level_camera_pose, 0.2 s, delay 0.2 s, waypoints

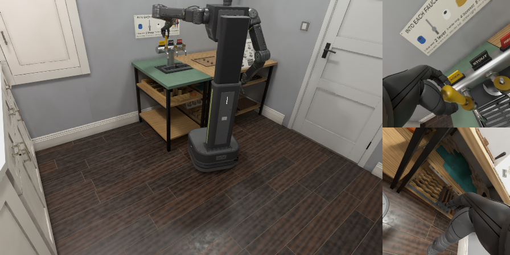R 521 855 1996, 20 98 -2, -40 10 91, 81, tips 13 -10 103, 18 89 104, 3 90 105, -11 90 102, -24 88 86. L -216 435 2217, 0 100 0, 69 0 -73, 37, tips 13 -14 105, 20 -64 106, 5 -64 105, -8 -34 55, -18 -32 50. Base. Camera 1515, 3 55 84, 100 -5 0
R630714749520598498460510591081t500500500i500500500m500500500r500500500l500500500 L446609804500600500569500427037t500500500i500500500m500500500r500500500l500500500 B500500500

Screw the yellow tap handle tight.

R630714749519598499461509592081 L446609805500600500568500427025t500495500i500508500m500504500l500500499
